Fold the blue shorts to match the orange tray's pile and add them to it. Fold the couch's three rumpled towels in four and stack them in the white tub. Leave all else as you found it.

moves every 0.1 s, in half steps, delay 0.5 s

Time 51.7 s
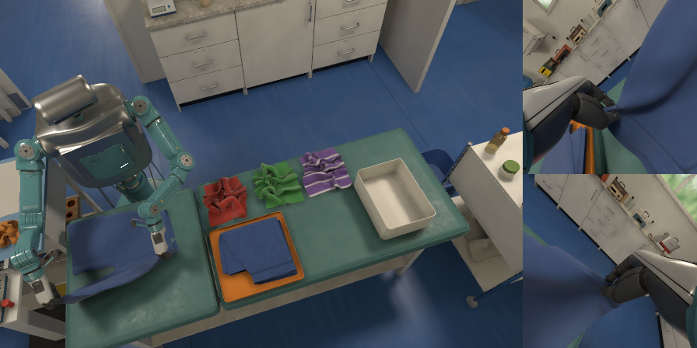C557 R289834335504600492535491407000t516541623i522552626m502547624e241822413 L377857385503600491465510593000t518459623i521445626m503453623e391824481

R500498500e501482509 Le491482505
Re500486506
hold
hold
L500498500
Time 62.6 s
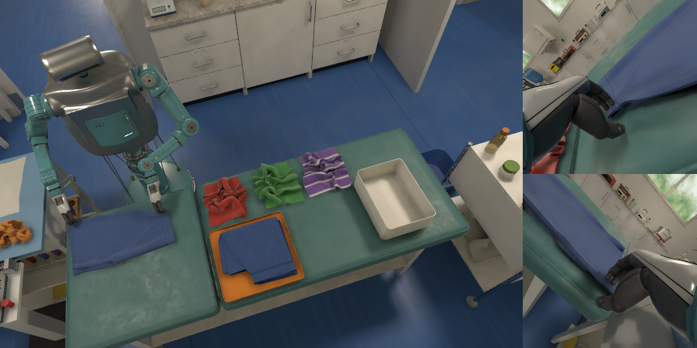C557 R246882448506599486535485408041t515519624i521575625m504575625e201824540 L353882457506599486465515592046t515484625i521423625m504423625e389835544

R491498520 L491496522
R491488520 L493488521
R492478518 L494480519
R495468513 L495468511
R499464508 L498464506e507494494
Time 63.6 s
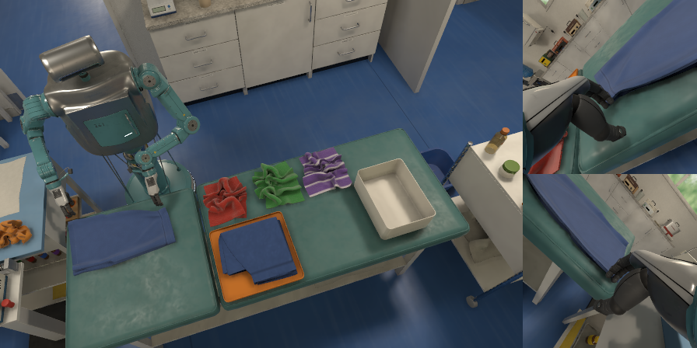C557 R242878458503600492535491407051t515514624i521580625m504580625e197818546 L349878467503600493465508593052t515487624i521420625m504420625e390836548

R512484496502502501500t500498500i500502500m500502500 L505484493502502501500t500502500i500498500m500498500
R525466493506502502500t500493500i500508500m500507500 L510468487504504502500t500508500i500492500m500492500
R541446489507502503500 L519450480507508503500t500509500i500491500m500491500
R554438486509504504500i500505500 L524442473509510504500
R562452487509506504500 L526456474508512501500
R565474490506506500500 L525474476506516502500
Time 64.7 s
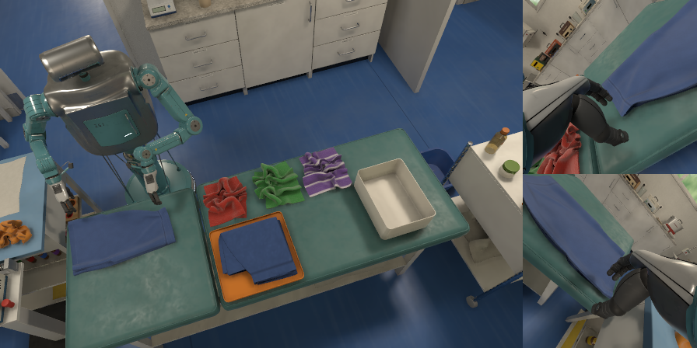C557 R255863455500600499531499405065t515507624i521587625m504587625e204828534 L354864462501600499473501596070t515495624i521411625m504411625e397830540

R578500496498508499500 L526498480497522501500
R578500496498508499500e571520480 L527500483497522501500
R580500496498508499500e554514464 L527498483497522501500
R583500498496508498500e542510451 L527498483498522499500
R583500498496510498500e541506443 L527500483497522501500
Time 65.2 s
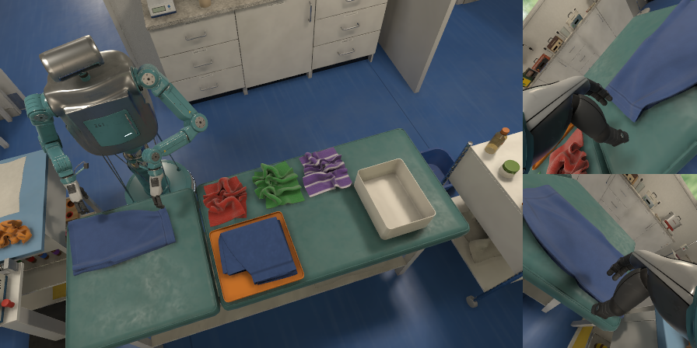C557 R274862454500600498524498403065t515507624i521587625m504587625e223838528 L361862457500600498492502600070t515496624i521411625m504411625e405825540

R585500499498510499500e546502441 L526500485497522501500
R587500500498508499500e554498443 L527500487497522501500
R591500501498508499500e568496461 L527500487497522501500
R592500502498508499500e582494480 L527500487497522501500
R594500503498508499500e586490486 L529498488497522501500
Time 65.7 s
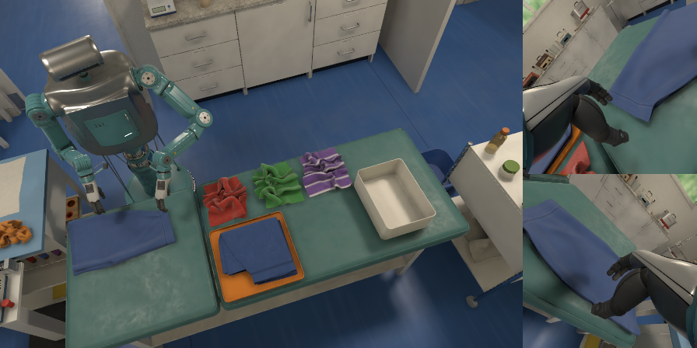C557 R295862453500600496517496401065t515507624i521587625m504587625e237842518 L368862452499600496513504599070t515496624i521411625m504411625e411819540

R596500503498508499500e577484467 L528498490498520499500
R600500505496508498500e571474445 L528500490498522499500
R600498505496508498500e569466438 L528500490497522501500
R589500505498508499500e567462448 L525500493497518501500
R576500504501506498500e561462458 L519500495497516501500
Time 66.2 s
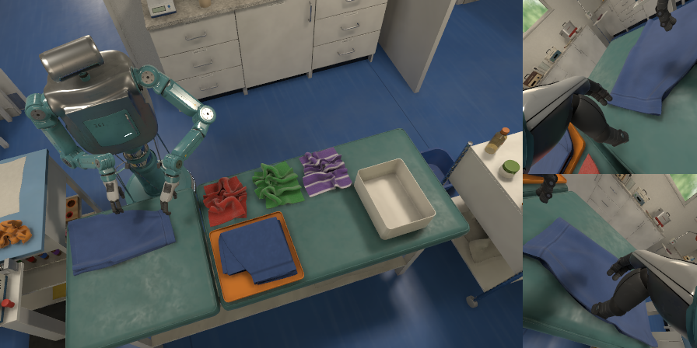C557 R316862452500600494509494401065t515507624i521587625m504587625e252841509 L374862449497600494531506595070t515496624i521411625m504411625e415814539

R559500505501504498500e547468470 L515500495498512499500
R543498505e533474477 L512498496500508500500
R523500503e518484488 L506500500500504500500
Re504494495 L502500501
R500500500498500499500
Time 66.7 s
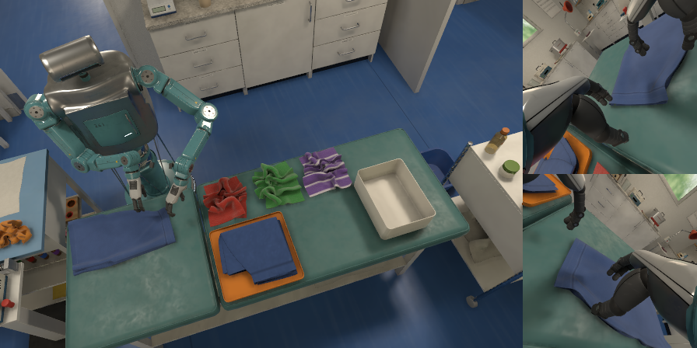C557 R344862453499600492501492400065t515507624i521587625m504587625e275832495 L382862446496600493549508587070t515496624i521411625m504411625e419809537

hold
hold
B500502498
B500507491
B499516482
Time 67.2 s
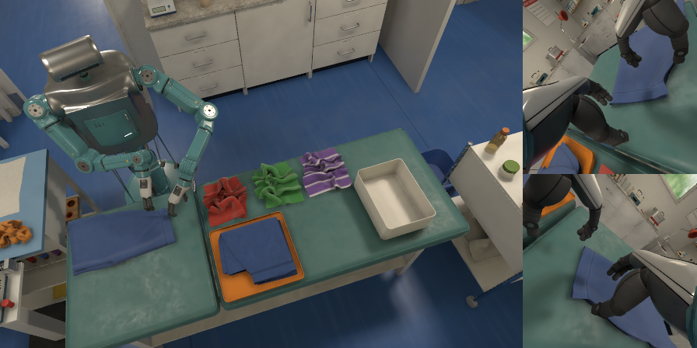C557 R351862454499600492499492400065t515507624i521587625m504587625e279828492 L384862445495600492554509584070t515496624i521411625m504411625e419808537

B498525472
B497534463
B497541455
B497548448
B497554441
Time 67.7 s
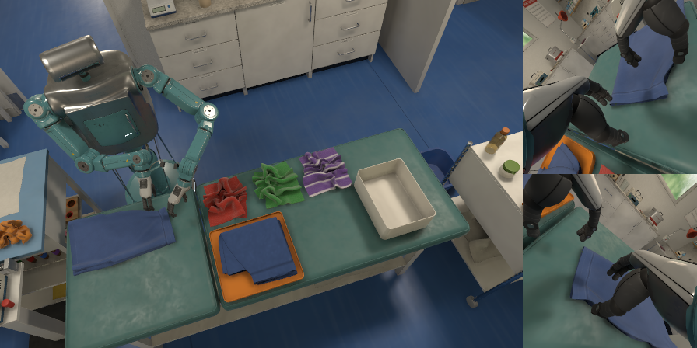C557 R351862454500600491497491400065t515507624i521587625m504587625e281828494 L384862444495600492555509583070t515496624i521411625m504411625e422808535

B497559435
B497562431
B497565427
B497568425
B498569424
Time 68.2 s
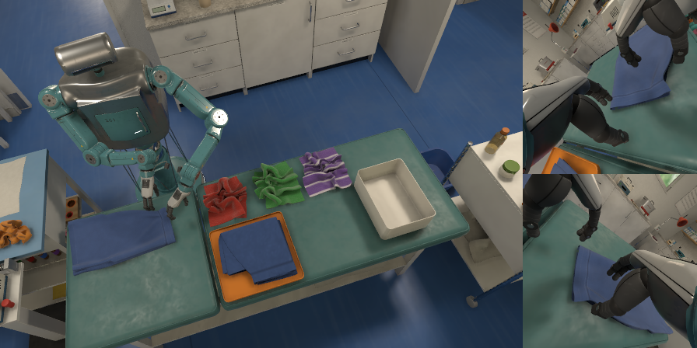C557 R354862454498600491481491402065t515507624i521587625m504587625e292828506 L384862440494600493568509573070t515496624i521411625m504411625e438808521

B498569424
B498567425
B497564428
B497561432
B497557437
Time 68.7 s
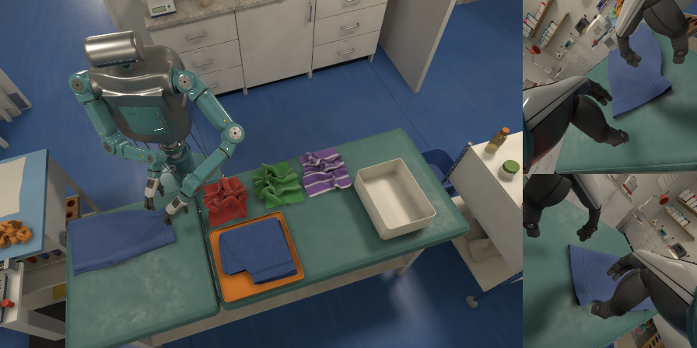C557 R357862454496600492455491411065t515507624i521587625m504587625e312828521 L383862431493600495585509551070t515496624i521411625m504411625e457808494

B497551443
B497545450
B497538458
B498530467
B498522476
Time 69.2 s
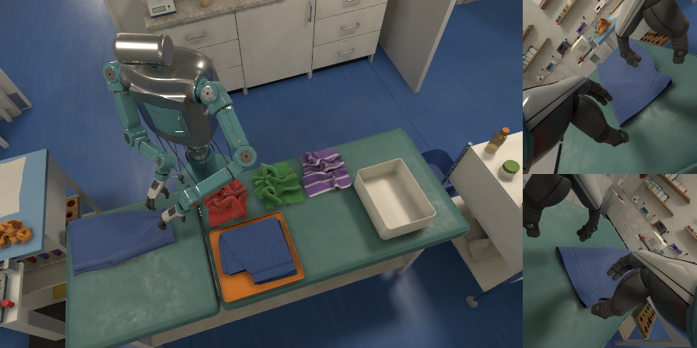C557 R361862452494600493432491427065t515507624i521587625m504587625e335828528 L379862423491600497596509526070t515496624i521411625m504411625e467808464

B499514485
B499505493
hold
hold
hold
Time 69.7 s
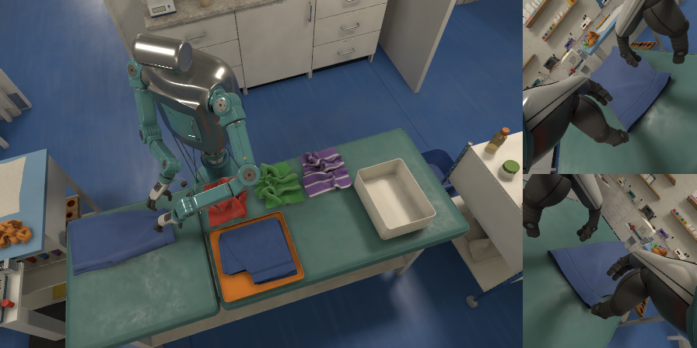C557 R363862450492600495421491439065t515507624i521587625m504587625e349828530 L376862419491600499599509510070t515496624i521411625m504411625e470808447

R501500498
hold
hold
R496508498t500501500i500499500m500499500 L494508498t500495500i500505500m500505500
R490520498t500509500i500494500m500497500e485498500 L487520495
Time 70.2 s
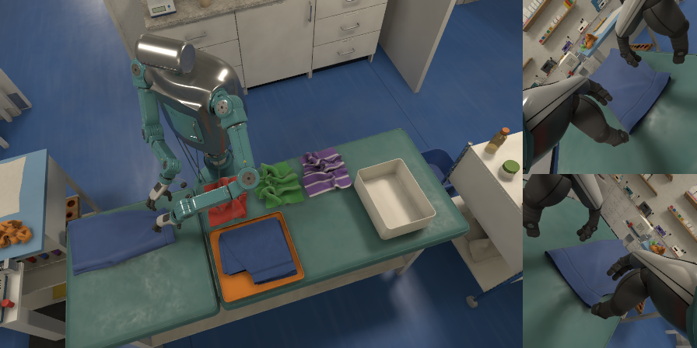C557 R363862450492600495420491441065t515507624i521587625m504587625e350828530 L375862419491600499599509508070t515496624i521411625m504411625e470808446

R484532498501498498500t500503500i500497500m500498500e473496497 L479532493501502498500t500498500i500501500m500501500
R480538496t500506500i500496500m500498500e469494496 L477540493t501492500i500503500m500502500
R483544495501498498500t500514498i499490499m500494499e472494495 L479544493501502498500t500498500i500501500
R488546497501498498500t500502500i500498500m500499500e476494494 L485546494t500495500i500504500
R492546499501498498500t500496500i500502500m500499500e483492495 L489546495498502499500t500502500i500501500
R496546498e488492493 L494546498499502497500
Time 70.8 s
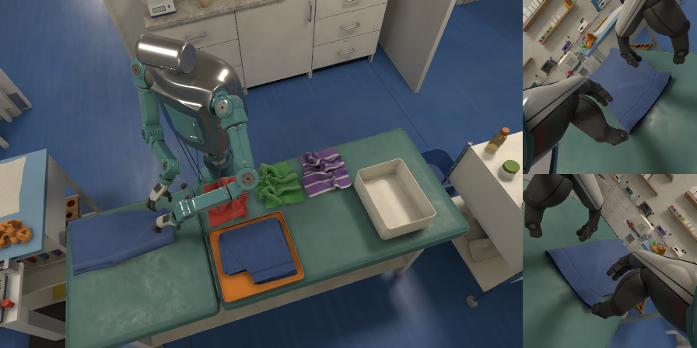C557 R361865450492600495420491441059t515511624i521584625m504585625e347828530 L374864418491600499599509508062t515492624i521415625m504415625e466810446

R498540499501500498500e490490492 L498542499i500499500
R498536499e491492490 L500538500
R498528499501500498500e495492491 L500528500
R500520500e496494494 L500520500
L500510500
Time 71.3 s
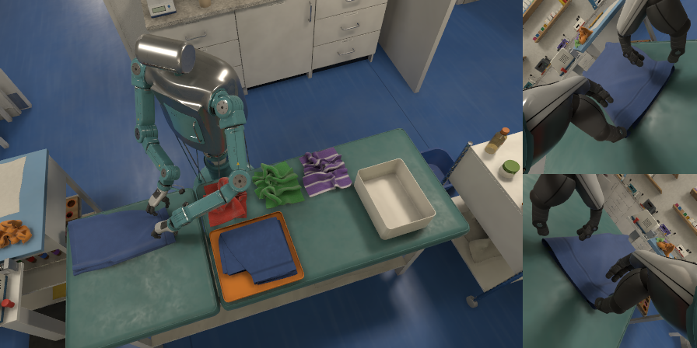C557 R358876449494600496421492439052t515514624i521581625m504582625e342826529 L370876417493600500600507506057t515488624i521417625m504416625e458814448

R500504500
R500500500
hold
hold
hold
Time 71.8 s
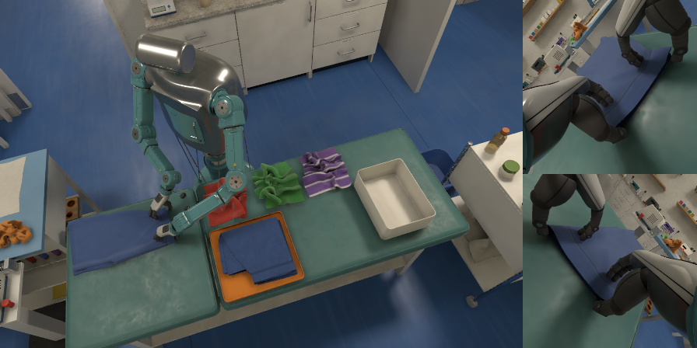C557 R358884449495600496421494439055t515512624i521582625m504582625e340824527 L369884417493600500600507506058t515490624i521416625m504416625e456816449

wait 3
R500504500 L500504500501500498500
R500508500 L502508501
R500510500501498498500 L500512500501498498500
R500510500 L500512500
hold
hold
R500506500t500502500i500499500 Lt500498500i500501500
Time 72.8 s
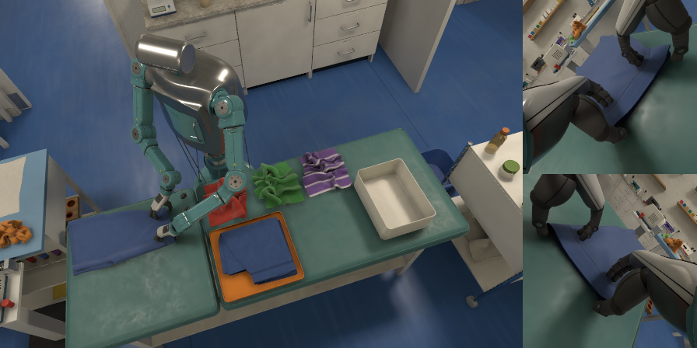C557 R358885449495600496421494439055t515512624i521582625m504582625e340824527 L370885417494600500600506506059t515490624i521416625m504416625e455816450

Rt500507500i500496500m501498500 Lt500493500i500504500m500502500
Rt500515499i500491500m501495500 L502508501t501485499i500509500m500504500
Rt501522497i500486499m501493499 Lt501478498i500513499m500507500
Rm500493499 Li500513499m500507500
R503506503t500490501i500502500m500500501 L506508500t500509501i500498500m500500501
Rt499482502i500506500 Li500494500
Rt499483502i500507500m500503501 Li500492500
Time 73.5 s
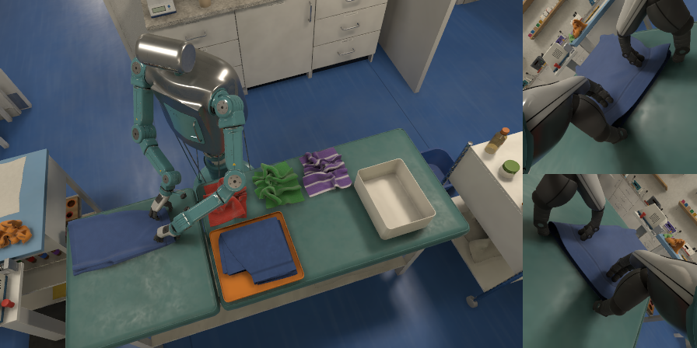C557 R358885449496600496422494438055t515512624i521582625m504582625e341824527 L369885417494600500600506507058t515490624i521417625m504416625e455816450

Rt500494501i500505501 Lt499507500i500494500m500499500
Rt500499500
R498508499t500504500i500500501 L500508500t500496500i500501500m500501500
R496508498500502500500t500509499i500495499m500498500 L498508499t500491499i500505500m500502500
R494506498t501517498i500490499m500495500 L496508500500500500500t500496500m500505500
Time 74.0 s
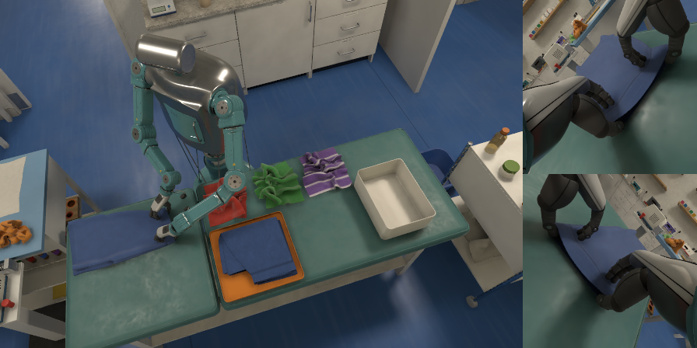C557 R358885449495600496422494438046t515517624i521578625m504579625e341824527 L369885417494600500600506507048t516483624i521421625m504419626e455816450

R494506498t502527494i500484497m500492498 L496508500t500497500i500504500m500505500
R494506498499500502500t502524494i500485497m500491498 L496508500500500500500t500498500i500505500m500504500
R496506498t502518494i500485496m500490498 Lt500499500i500501500m500500501
R497506497t501510497m500492499 L496508498499500502500t501486498i500507499m500503499
R497506497500500500500t500504500i499492499 L496508500t502473494i499515497m500507498
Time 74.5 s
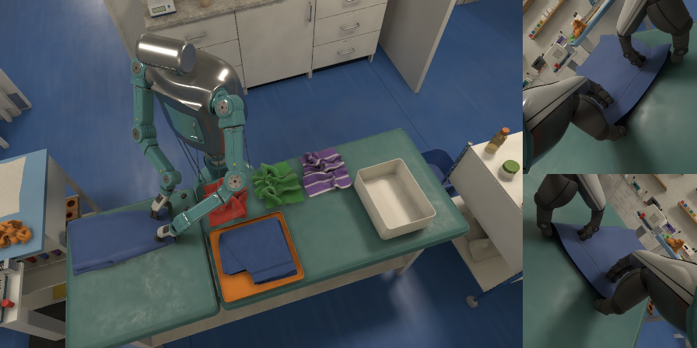C557 R358885449495600495421493439047t515516624i521578625m504578625e341824527 L369885417494600500600506507048t515483624i521420625m504419625e454816450

Rm500496500 L494506500t503465490i499520495m500510497
R498506499499500502500t499500501m500497501 L496504500t502474491i499519495m500511498
R496506498t499502500i500495499m500497500 L498506499501500503500t501485495i500514497m500510499
R494506498t499501501i500496500 L496506498i500511498m500508500
R494506498500500500500t500507498i500493499m500496500 L496506498t501490496i500513496m500507499
